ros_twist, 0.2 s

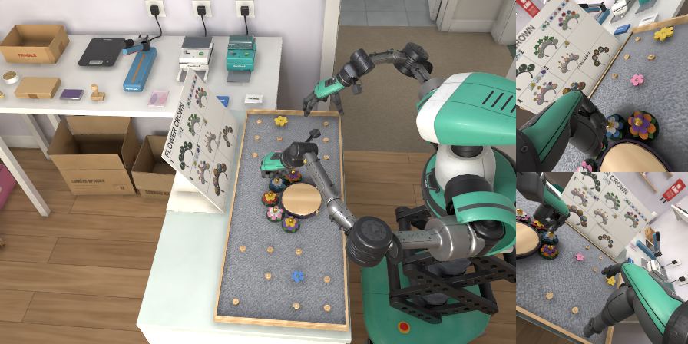R 448 -270 150, 0 0 -100, 100 1 0, 96, tips 15 -12 123, 24 106 124, 7 106 126, -10 40 66, -21 39 59. L 594 -56 60, 0 0 -100, -87 49 0, 0, tips 21 -44 80, 17 -47 124, 6 -44 74, -10 -40 66, -22 -39 60. Base. Camera 515 883 1190, 10 -64 -76, -99 -9 -5

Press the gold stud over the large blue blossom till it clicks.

right_twist: {linear: {x: 0.000, y: 0.000, z: 0.000}, angular: {x: 0.00, y: 0.00, z: 0.00}}
right_gripper: {position: 0.096}
right_thumb: {thumb_x: 0.000, thumb_y: 0.000, thumb_z: 0.000}
right_index: {index_x: 0.000, index_y: 0.000, index_z: 0.000}
right_middle: {middle_x: 0.000, middle_y: 0.000, middle_z: 0.000}
right_ring: {ring_x: 0.000, ring_y: 0.000, ring_z: 0.000}
right_little: {little_x: 0.000, little_y: 0.000, little_z: 0.000}
left_twist: {linear: {x: 0.001, y: -0.002, z: -0.043}, angular: {x: 0.00, y: 0.00, z: 0.00}}
left_gripper: {position: 0.000}
left_thumb: {thumb_x: 0.000, thumb_y: 0.000, thumb_z: 0.000}
left_index: {index_x: 0.000, index_y: 0.000, index_z: 0.000}
left_middle: {middle_x: 0.000, middle_y: 0.000, middle_z: 0.000}
left_ring: {ring_x: 0.000, ring_y: 0.000, ring_z: 0.000}
left_little: {little_x: 0.000, little_y: 0.000, little_z: 0.000}
cmd_vel: {linear: {x: 0.000, y: 0.000}, angular: {z: 0.00}}
